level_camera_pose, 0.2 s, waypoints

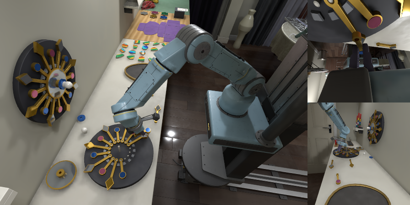R -13 650 418, 34 93 16, -43 0 90, 9. Base. Camera 1514, 4 73 68, 100 -6 0
R497663354534593516457500590009 B500500500

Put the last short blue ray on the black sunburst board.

R493664344536593511471500596000
